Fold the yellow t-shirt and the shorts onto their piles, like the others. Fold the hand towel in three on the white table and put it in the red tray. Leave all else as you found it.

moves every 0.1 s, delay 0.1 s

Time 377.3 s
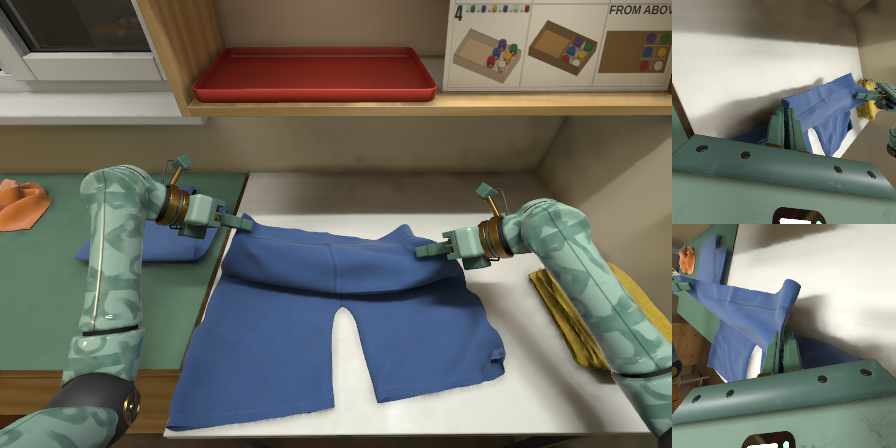C545 R541615342434567533574550546003e602598258 L458607354567567532572450453004e426603271 E500546

R501517510494505499500 L500522512494496501500
R501515511494505499500 L500521513494496501500
R501515511494504498500 L499521513494495501500
R500515511494504498500 L499521513494495502500
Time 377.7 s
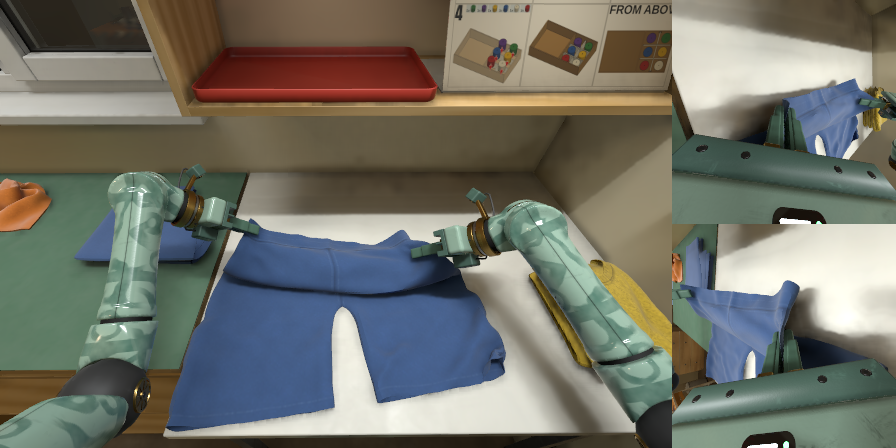C545 R541622346437571531577553536003e598599262 L458616359564571529576447462004e429602274 E500546

R500514511494505499500 L500520513495496502500
R501514511494505499500 L500520514495496501500
R501514512494504499500 L500520514494495501500
R500512512494504499500 L499520514494495501500
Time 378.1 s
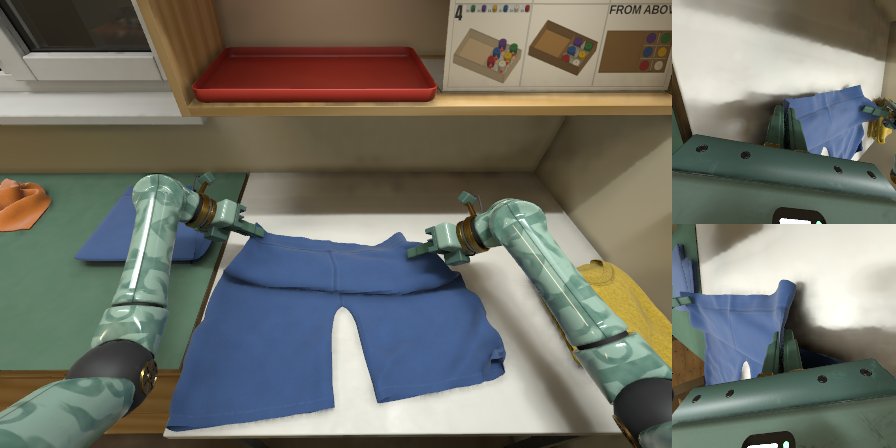C545 R541629352440575527580555525003e593598268 L458626366561575526579445473004e431597280 E500546

R500511511495504499500 L499518513495496501500
R500509509496504499500 L499514510496497501500
R501505507497503499500 L500510507497497501500
R500503504498502499500 L500506505498498501500
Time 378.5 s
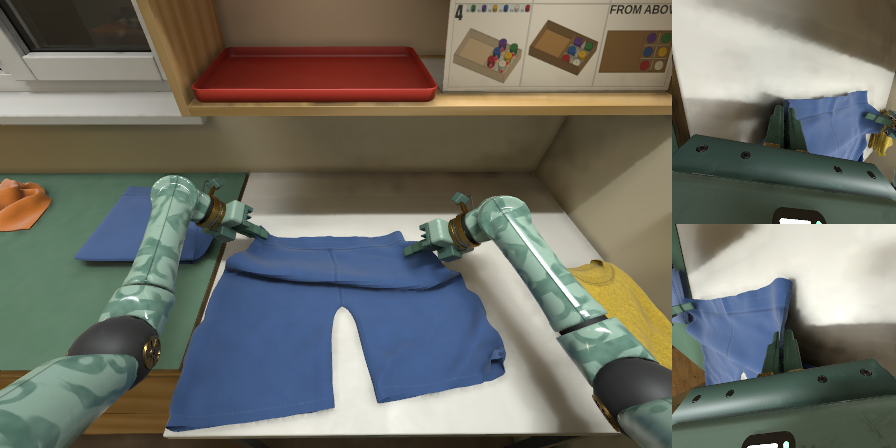C545 R541633356442578525581555518003e590596272 L458633371559577524581444481004e431592285 E500546

L500503503
R500500500
hold
hold
